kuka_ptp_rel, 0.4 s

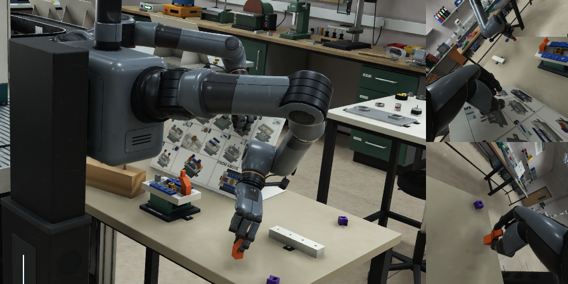R joints 68 95 -107 127 -91 94 -7, 200 -336 60, -28 13 -95, -68 -73 11, 4, tips 15 32 123, 25 60 124, 6 45 63, -13 42 57. L joints 89 48 -78 86 130 -66 -62, 559 5 208, 0 0 -100, 34 94 0, 19, tips 17 -29 123, 25 -64 125, 6 -64 125, -13 -41 67. Torso joints 702. Base. Camera -892 -1221 734, 71 64 -29, 69 -72 8

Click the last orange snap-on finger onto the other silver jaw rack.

R: PTP_REL {A1 1.93, A2 -7.21, A3 1.70, A4 4.53, A5 12.10, A6 -4.21, A7 20.47}
R: GRIP(0.0)
L: PTP_REL {A1 0.10, A2 0.00, A3 0.04, A4 -0.03, A5 0.05, A6 -0.09, A7 0.06}
L: GRIP(18.9)
SET_torso({t1 -1.2})
